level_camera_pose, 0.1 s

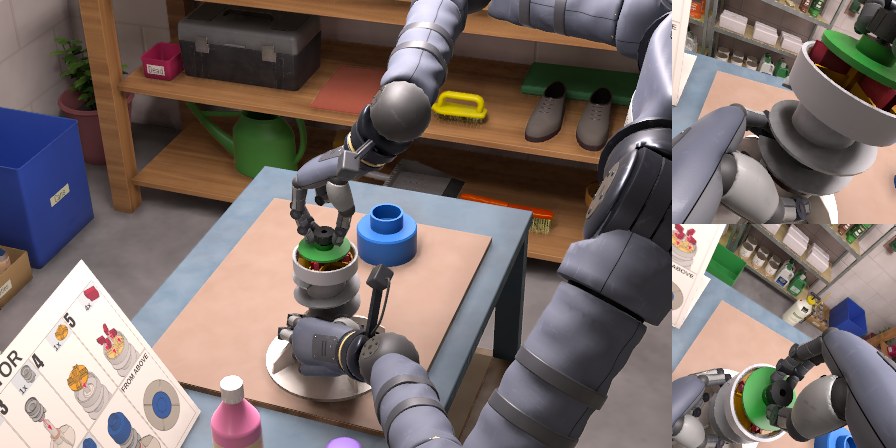R -44 814 1235, -1 100 0, -88 0 47, 19, tips 14 29 125, 24 63 126, 6 63 125, -10 42 56, -22 42 51. L -44 967 1229, 13 53 84, 99 0 -15, 59, tips 16 -11 124, 23 -85 125, 6 -85 125, -10 -43 56, -22 -42 51. Base. Camera 1040, -2 54 84, 100 4 0
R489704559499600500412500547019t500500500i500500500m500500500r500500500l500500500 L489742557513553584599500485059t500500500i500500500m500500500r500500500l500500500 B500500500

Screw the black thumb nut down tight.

R488703559500600500419500559004t502517495i499493498m500493497 L489742557513553584599500485045t502468493i498518498m499517496
